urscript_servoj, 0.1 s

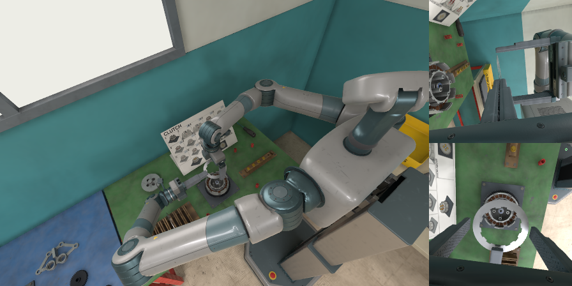R joints 85 -16 -87 89 84 -94 17, 428 246 236, 1 1 -100, -100 5 -1, 122. L joints 72 75 -115 96 5 71 -44, 430 303 226, -5 -100 0, 0 0 100, 1. Torso joints 817. Base. Camera -1 473 1065, 53 -30 -80, -57 -82 -8
servoj([1.4777, -0.2707, -1.5218, 1.5534, 1.4675, -1.6347, 0.2960]) # right
rq_move(13) # right
servoj([1.2611, 1.3011, -2.0040, 1.6833, 0.0815, 1.2462, -0.7617]) # left
rq_move(254) # left
set_torso([0.817])
set_base([0.000, 0.000, 0.0000])

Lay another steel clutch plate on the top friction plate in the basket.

servoj([1.4774, -0.2710, -1.5217, 1.5539, 1.4685, -1.6357, 0.2968]) # right
rq_move(92) # right
servoj([1.2602, 1.3007, -2.0036, 1.6828, 0.0825, 1.2472, -0.7633]) # left
rq_move(255) # left
